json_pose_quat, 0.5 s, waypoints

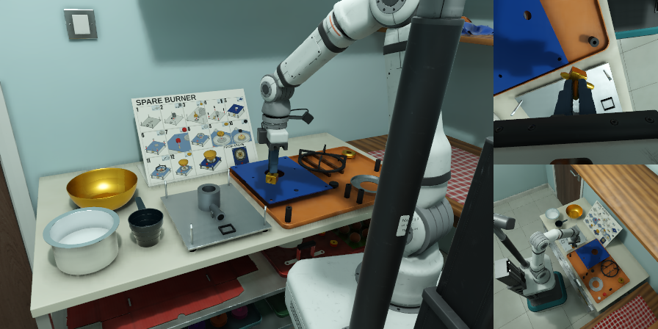R 420 180 157, -1 -1 -100, -100 4 1, 7. Base. Camera -451 436 585, 89 -19 -42, -19 -98 3
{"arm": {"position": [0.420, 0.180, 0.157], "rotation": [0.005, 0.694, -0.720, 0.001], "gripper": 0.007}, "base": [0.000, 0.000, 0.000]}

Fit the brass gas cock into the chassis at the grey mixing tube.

{"arm": {"position": [0.350, 0.294, 0.157], "rotation": [0.004, 0.881, -0.473, 0.001], "gripper": 0.005}}
